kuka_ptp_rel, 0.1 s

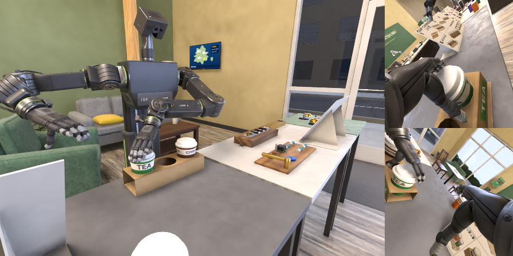R joints 120 100 -121 104 121 -49 -49, 446 -421 201, 20 17 -96, 74 62 26, 81, tips 13 -31 89, 18 110 90, 3 110 91, -11 111 88, -26 105 70. L joints 65 1 -88 98 27 -63 58, 427 -213 107, 11 -17 -98, -68 71 -20, 81, tips 12 23 96, 18 -102 96, 3 -102 98, -10 -100 96, -22 -94 81. Torso joints 740. Base. Camera 1048 -441 387, -78 57 -26, 59 81 0

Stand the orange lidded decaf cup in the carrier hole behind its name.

L: PTP_REL {A1 0.18, A2 0.01, A3 0.16, A4 0.20, A5 0.23, A6 -0.23, A7 -0.04}
